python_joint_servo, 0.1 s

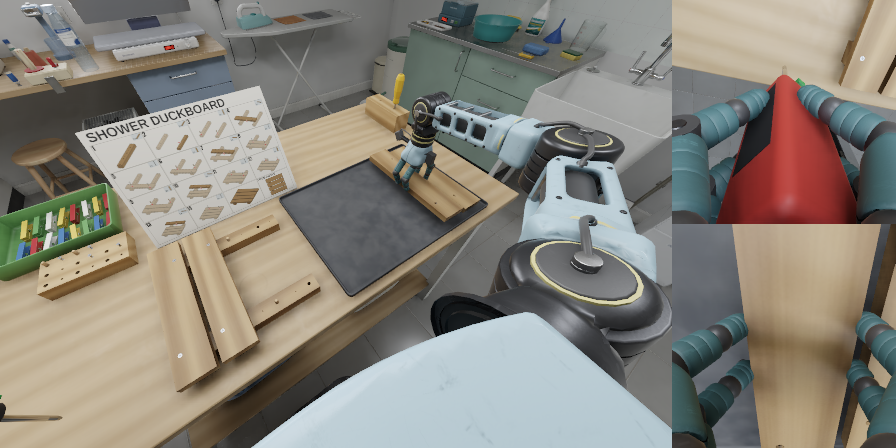R joints 73 74 -83 69 -91 80 -95, 466 -550 49, 0 0 -100, 0 -100 0, 63, tips 18 -28 130, 19 51 131, -19 51 131, -19 -28 131. L joints 106 79 -78 132 -69 108 -22, 328 277 262, 0 0 -100, 20 -98 0, 15, tips 22 15 129, 19 -16 130, -19 -15 129, -19 18 130. Torso joints 742. Base. Head -34 52. Camera 117 -44 555, 52 -35 -78, -56 -83 0
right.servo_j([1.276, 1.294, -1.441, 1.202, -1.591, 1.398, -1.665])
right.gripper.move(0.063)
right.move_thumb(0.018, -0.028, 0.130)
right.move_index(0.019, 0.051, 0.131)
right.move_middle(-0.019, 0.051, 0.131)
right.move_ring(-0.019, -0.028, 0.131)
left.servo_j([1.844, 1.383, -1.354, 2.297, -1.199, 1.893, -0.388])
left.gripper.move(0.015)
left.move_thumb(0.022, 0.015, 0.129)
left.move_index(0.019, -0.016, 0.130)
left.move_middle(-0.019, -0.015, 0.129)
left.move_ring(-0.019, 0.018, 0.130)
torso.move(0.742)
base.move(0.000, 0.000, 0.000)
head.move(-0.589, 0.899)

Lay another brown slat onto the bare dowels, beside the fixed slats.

right.servo_j([1.307, 1.326, -1.421, 1.408, -1.617, 1.457, -1.491])
right.gripper.move(0.048)
right.move_thumb(0.018, -0.003, 0.121)
right.move_index(0.019, 0.004, 0.124)
right.move_middle(-0.019, 0.004, 0.124)
right.move_ring(-0.019, 0.011, 0.112)
left.servo_j([1.846, 1.384, -1.352, 2.296, -1.197, 1.895, -0.389])
left.gripper.move(0.001)
left.move_thumb(0.019, -0.015, 0.110)
left.move_index(0.017, 0.027, 0.098)
left.move_middle(-0.020, 0.028, 0.091)
left.move_ring(-0.021, -0.027, 0.098)
